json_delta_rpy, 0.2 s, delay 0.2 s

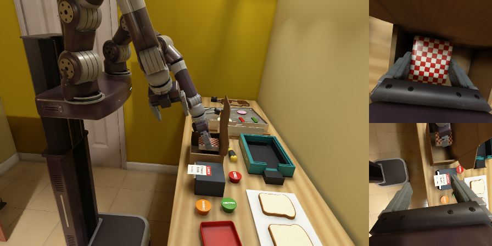R 367 -197 304, 24 43 -87, 96 0 27, 88. L 530 41 70, 40 -1 -91, -2 -100 0, 83. Base. Camera 421 -920 606, -1 91 -42, 100 4 6

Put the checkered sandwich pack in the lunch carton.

{"right": {"position": {"x": 9.8, "y": -15.2, "z": -21.8}, "rotation": {"roll": 1.6, "pitch": 0.7, "yaw": -7.5}, "grip": 0.90}, "left": {"position": {"x": 0.3, "y": -0.3, "z": -9.1}, "rotation": {"roll": 0.2, "pitch": -0.1, "yaw": 0.1}, "grip": 0.86}}
